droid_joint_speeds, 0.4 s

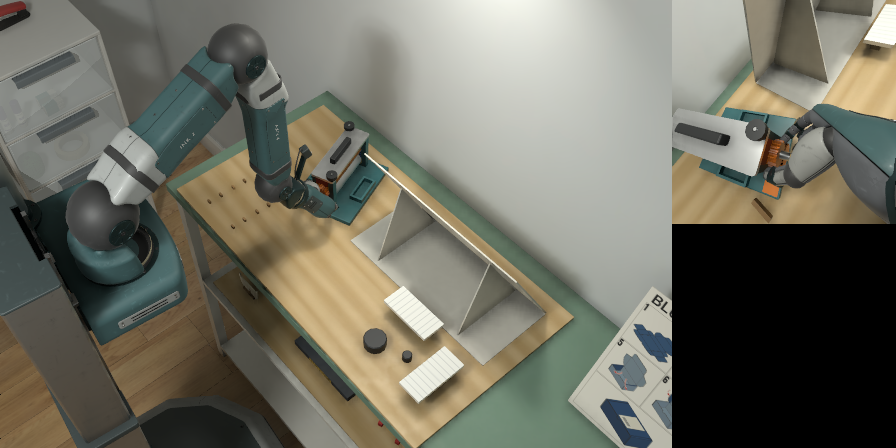R joints -11 59 121 -35 101, 544 122 88, 43 68 -59, 36 -73 -58, 28, tips 15 17 124, 15 77 125, 7 43 72. Torso joints 855. Base. Camera -62 -895 1467, 33 52 -78, 83 -56 -2

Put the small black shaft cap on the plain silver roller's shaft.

[0.01, 0.00, 0.03, -0.03, -0.01, 0.78, 0.000, 0.012, 0.000, -0.003, -0.013, 0.000, -0.002, -0.001, 0.005, 0.000, 0.000, 0.000, 0.000]
